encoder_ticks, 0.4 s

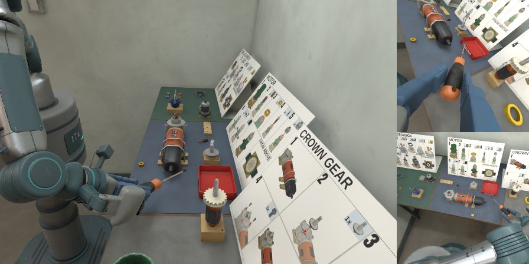R joints 59 55 89 58 66 31, 489 -395 96, 59 53 -61, 72 -68 11, 33. Torso joints 250. Base. Camera 586 -845 513, 6 87 -48, 100 -4 4
2722,2669,3061,2709,2799,2404,33,250,0,0,2048

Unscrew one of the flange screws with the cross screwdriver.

2611,2495,3181,2590,2647,2486,1,250,0,0,2048
